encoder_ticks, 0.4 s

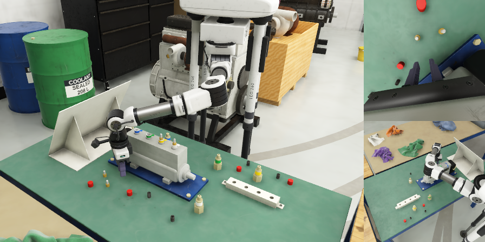R joints -14 92 103 81 85 77 -15, 772 -254 57, -1 0 -100, -78 -63 1, 26. Torso joints 669. Base. Camera 1612 250 809, -83 -26 -48, -30 95 1
1889,3100,3222,2965,3014,2929,1879,26,669,0,0,2048

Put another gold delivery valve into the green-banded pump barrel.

1905,3096,3222,2937,3012,2931,1889,26,669,0,0,2048
